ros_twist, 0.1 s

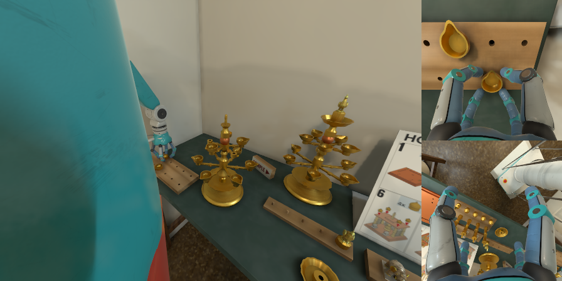R 276 -150 251, 0 0 -100, -8 100 0, 126, tips 0 -73 123, 72 0 123, 0 72 123, -72 0 123. L 210 672 35, 0 0 -100, -90 44 0, 42, tips 0 28 123, 28 0 123, 0 -28 123, -28 0 123. Base. Head 60 28. Camera 121 79 417, 44 76 -47, 87 -50 0

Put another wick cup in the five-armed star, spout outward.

right_twist: {linear: {x: 0.000, y: 0.000, z: 0.000}, angular: {x: 0.00, y: 0.00, z: 0.00}}
right_gripper: {position: 0.126}
right_thumb: {thumb_x: 0.000, thumb_y: 0.000, thumb_z: 0.000}
right_index: {index_x: 0.000, index_y: 0.000, index_z: 0.000}
right_middle: {middle_x: 0.000, middle_y: 0.000, middle_z: 0.000}
right_ring: {ring_x: 0.000, ring_y: 0.000, ring_z: 0.000}
left_twist: {linear: {x: 0.000, y: 0.000, z: 0.000}, angular: {x: 0.00, y: 0.00, z: 0.00}}
left_gripper: {position: 0.033}
left_thumb: {thumb_x: 0.000, thumb_y: -0.025, thumb_z: 0.000}
left_index: {index_x: -0.031, index_y: 0.000, index_z: 0.000}
left_middle: {middle_x: 0.000, middle_y: 0.026, middle_z: 0.000}
left_ring: {ring_x: 0.025, ring_y: 0.000, ring_z: 0.000}
cmd_vel: {linear: {x: 0.000, y: 0.000}, angular: {z: 0.00}}
head: {pan: 0.00, tilt: 0.00}
